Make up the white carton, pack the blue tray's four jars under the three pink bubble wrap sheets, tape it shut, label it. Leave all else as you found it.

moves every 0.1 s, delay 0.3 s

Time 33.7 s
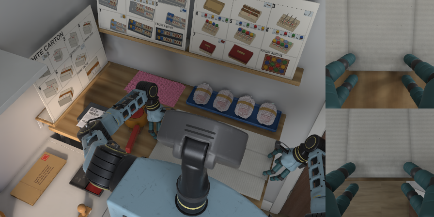C547 R602782430454586520541500591070t519457631i519543631m481543632r481457632e607728345 L497783478529595487459500409070t519543631i519457632m481457631r481544632e441722420

hold
hold
Lm500502500r500499500
L500503499
R499499500
Lm500502500
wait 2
R498499501 L501503498
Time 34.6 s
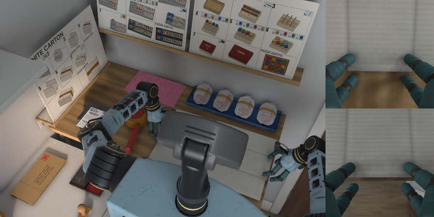C547 R602782430454587521541500591070t519457631i519543631m481543632r481457632e606728345 L497783478528595488459500409070t519543631i519457632m481457631r481544631e441722420

R497499501 L503502497
R494500502 L504502496
R492500503 L506502496r500498500
R490499503 L505501496
R490497504501500501500 L505501496r500498501
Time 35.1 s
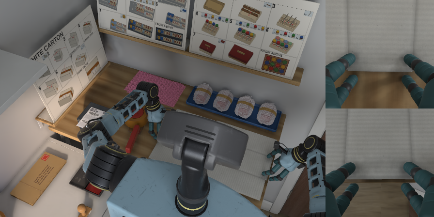C547 R602782430454587520541500591070t519457631i519543631m481543632r481457632e606728345 L497783478528595488459500409070t519543631i519457632m481457631r481544631e441722420

R489496504
R488493505
R486491505 L503501497499500498500
R486489505501500502500m500500499r500499500
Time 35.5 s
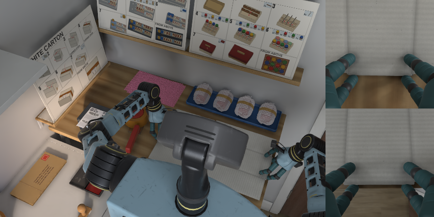C547 R599782431455587521542500591070t519457631i519543631m481543631r481458631e605728346 L499783477527595488459500409070t519543631i519457632m481457631r481543631e441722420

R487486504501500503500 L505501497499500496500
R489483504502500504500 L506501496498500495500r500498501
R490479503502500504500 L505500496496500492500m500501501
R490477503502500504500m500501501 L505500497495500489500
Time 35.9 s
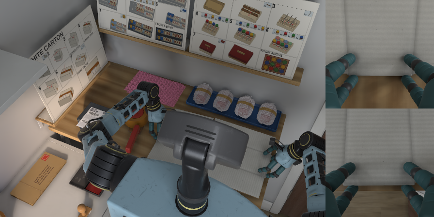C547 R598779432455587521542500591070t519457631i519543631m481543631r481457631e605728346 L497783478527595487458500409070t519543631i519457632m481457631r481543631e441722420

R490475503502500504500 L504500497494499486500i500501500r500497500
R490474503502500505500 L504499497493499484500
R489474504502500505500 L503499497493500483500
R489476504502500504500 L503499497493500484500t500501500
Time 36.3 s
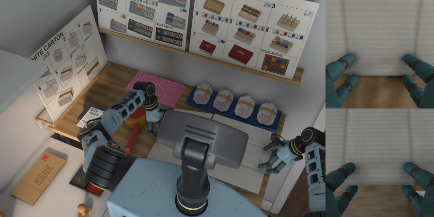C547 R597772433453586521542500591070t519457631i519543631m481543630r481456631e606727346 L497782478535592484458500409070t518543631i519456631m481457631r481543632e441722420

R490481504502500503500 L504499497494500487500m500501500
R492487503 L504499497496500491500
R494493502m500501501r500501500 L505499497498500494500
R495497500501500502500 Lr500498500
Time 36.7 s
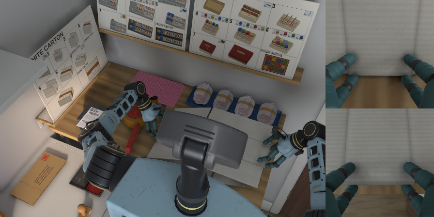C547 R594762434450583523542500591070t519457631i519543631m481543631r481456631e607726346 L496782478552582476458500409070t518542631i519457631m481457631r481543631e442723420

hold
L505500497500500499500
R497501500
Rr500500501
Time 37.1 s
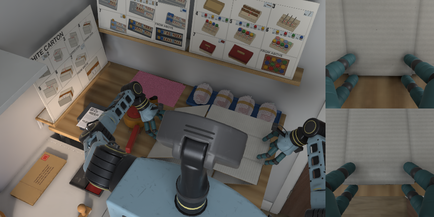C547 R593760434449583524542500591070t519457631i519543631m481543631r481457631e607726347 L496782478556579475458500409070t518543631i519457631m481457631r481543631e443723420

hold
R498497500 L508499496498500496500m500500499r500497499
R500493499501500502500 L511499494497500493500
R503486497501500503500 L517498492494500487500
R505480496502500504500m500499500 L522498489493500484500t501501500i500501500
R505475496502500505500r500499501 L527498487492500482500
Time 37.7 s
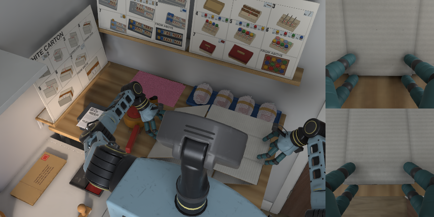C547 R594759434449583524542500591070t519457631i519543631m481544631r481457631e608726346 L497782478557578474458500409070t518543631i519457631m481457631r481543631e444724420

R503474497502500505500 L528498486492500483500
R500474499502500505500 L529498487494500486500t500501500m500500501r500497501
R499475500502500505500 L527498488496500490500r500498501
R497477500502500505500 L526497487497500494500
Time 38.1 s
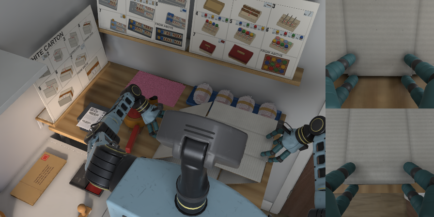C547 R596754433446581525542500591070t519457631i519543631m481543631r481457631e609725346 L502781476568566469458500409070t519543631i519457631m481457630r481543630e447725420

R496480500502500505500r500500499 L524498488498500496500
R494483502502500504500 L521498489r500501500
R491486504502500504500 L519499490r500502500
R488490506502500504500 L516500492t500499500
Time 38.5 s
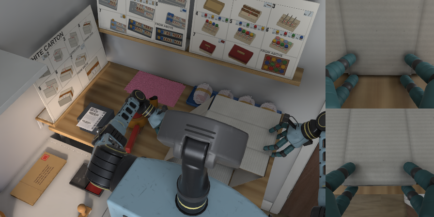C547 R596745433442577527542500591070t519457631i519543631m481543631r481456632e610723347 L512781472576554465458500409070t519544631i519457631m481457631r481541631e452727420

R485493506502500504500i500501500r500501500e497499505 L513501493
R485497506502500504500 L510501495
R486501505i500501499 L507500496i500500501
R487504505 L503499498t499499501
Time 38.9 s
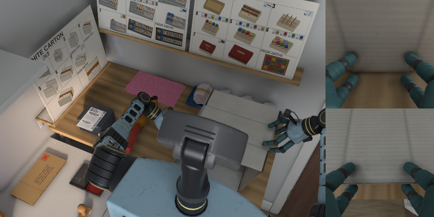C547 R593739435438573528542500591070t519457631i519543631m481543631r481456631e609722348 L518780469577552464458500409070t519544631i519458631m481457631r481542631e454729418

R488506505 L499498499t499498501
R487507505t499500499 L491495503501500500500
R486507506499500499500 L482490507502500499500
R483508507499500497500i500500501 L469481512505500498500t500500499
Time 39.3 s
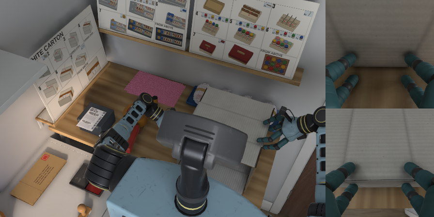C547 R588739437436571530542500591071t519457631i519544631m481543631r481457631e608723349 L519780468577552464458500409070t518543631i519457631m481457631r481542631e454729418

R480508508498500497500 L460474514508501496500e472490502
R477510510498500496500t498501501 L455468515511501494500t501501500
R476512511497500497500i500499501r500501501 L454465515514502491500i500500499
R475515511498500497500 L456464512516502490500
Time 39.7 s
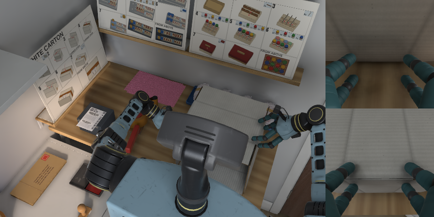C547 R584739439437572530542499591071t519457630i519544630m481543631r481457631e607723351 L514777470578552466458502409068t518542631i519457632m481457631r481542631e451729418

R475518511498500497500 L459464510518502489500
R476521510499500498500 L466467506518501489500
R478523509499500499500t498501500i500498500r500501500 L472471503518501489500
R481525508500500501500 L479477500517502489500
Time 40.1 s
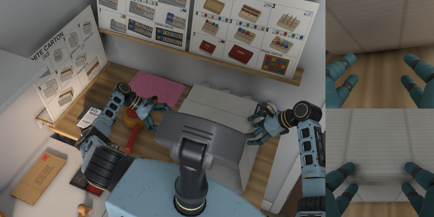C547 R575741443439574528542500591071t519457631i519544631m481543631r481457631e603722354 L498766476582550473458520411069t519543631i519458631m481457631r481542631e439725417

R483522507501500502500 L485483498517502490500
R488517504502500502500r500499500 L490489496516502490500
R494513501504499502500 L494493494515501491500
R505508497507498504500t500501500 L499496491515501491500
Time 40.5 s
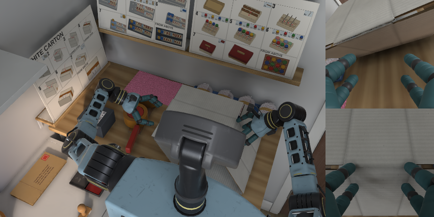C547 R567747447439575527541501591070t518457631i519543631m481543631r481458632e598724357 L487756478588545482461544419069t519543631i519457631m481457631r481542631e429724412

R516504493511496507500t501500500i500501500 L504498489515501491500
R525502489515493508500 L511501489516502490500
R530502487520491508500 L517504491517502489500
R532504487525490504500t500499500r500500499 L526509496517502489500
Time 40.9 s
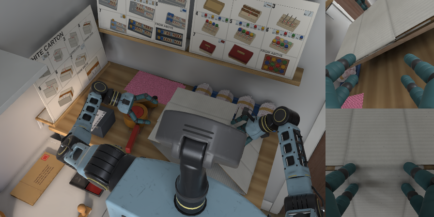C547 R565752448436571530540498592069t518458631i519542631m481543631r481457631e597727355 L484753477592537489466564431069t519543631i519457631m481457631r481542631e425727406

R534507487528489500500 L533513500517501490500
R532509488531490496500 L538516503515501491500
R531511489533491494500 L540516503513500493500
R527512490534494493500 L539514500509500495500
